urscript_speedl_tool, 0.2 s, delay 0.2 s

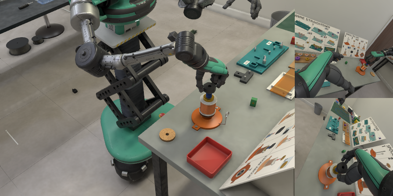R 160 625 737, 0 100 0, 91 0 43, 45, tips 16 17 124, 24 77 125, 6 76 125, -10 41 58, -22 40 52. L 323 533 1082, -57 49 -66, -74 4 67, 96, tips 15 12 123, 21 -106 124, 4 -106 125, -13 -107 122, -28 -104 102. Camera 779, -5 67 74, 100 7 0

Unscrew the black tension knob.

speedl(in_tool([-0.010, 0.013, 0.001, 0.00, 0.00, 0.00]), a=5) # right
rq_move(109) # right
set_thumb([0.000, 0.000, 0.000]) # right
set_index([0.000, 0.000, 0.000]) # right
set_middle([0.000, 0.000, 0.000]) # right
set_ring([0.000, 0.002, 0.008]) # right
set_little([0.000, 0.000, 0.000]) # right
speedl(in_tool([0.000, -0.001, 0.000, 0.00, 0.00, 0.00]), a=5) # left
rq_move(0) # left
set_thumb([0.000, 0.000, 0.000]) # left
set_index([0.000, 0.000, 0.000]) # left
set_middle([0.000, 0.000, 0.000]) # left
set_ring([0.000, 0.000, 0.000]) # left
set_little([0.000, 0.000, 0.000]) # left
